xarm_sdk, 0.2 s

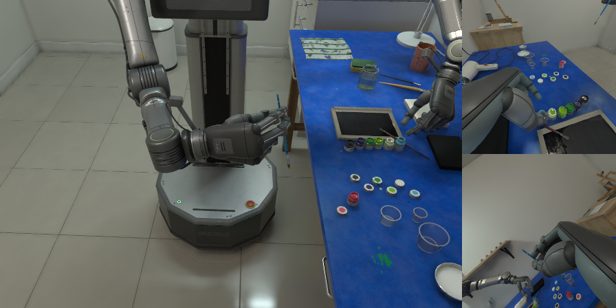R 619 192 1071, -66 75 -1, 72 63 29, 1, tips 18 45 148, 28 64 149, 7 64 149, -12 51 67, -26 49 60. L 342 619 841, 0 -50 -86, -100 0 0, 20, tips 18 -29 148, 19 -81 149, 7 -52 88, -11 -48 79, -25 -47 71. Camera 1259 119 1536, -74 -3 -67, -4 100 0
right.set_servo_cartesian([618.7, 191.9, 1071.0, 91.2, -73.0, -139.7])
right.set_gripper_position(6)
right.move_thumb(17.9, 45.0, 147.5)
right.move_index(28.1, 63.6, 149.1)
right.move_middle(7.1, 63.6, 149.2)
right.move_ring(-11.8, 50.5, 66.8)
right.move_little(-26.2, 49.4, 60.5)
left.set_servo_cartesian([342.1, 619.3, 841.1, -179.8, -30.1, -90.0])
left.set_gripper_position(148)
left.move_thumb(17.5, -29.1, 148.0)
left.move_index(18.6, -81.4, 148.8)
left.move_middle(7.0, -52.2, 88.1)
left.move_ring(-11.4, -47.7, 78.5)
left.move_little(-25.2, -46.6, 70.5)

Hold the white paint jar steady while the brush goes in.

right.set_servo_cartesian([618.1, 192.0, 1070.8, 91.1, -73.0, -139.5])
right.set_gripper_position(0)
right.move_thumb(19.1, 52.5, 145.4)
right.move_index(27.3, 60.3, 148.0)
right.move_middle(6.9, 60.2, 147.8)
right.move_ring(-11.9, 50.8, 66.7)
right.move_little(-25.5, 49.0, 60.8)
left.set_servo_cartesian([341.8, 617.9, 839.8, -179.9, -30.1, -89.9])
left.set_gripper_position(149)
left.move_thumb(18.2, -29.6, 148.0)
left.move_index(18.3, -81.7, 148.8)
left.move_middle(6.9, -52.2, 88.2)
left.move_ring(-11.4, -47.6, 78.5)
left.move_little(-24.9, -46.6, 70.5)
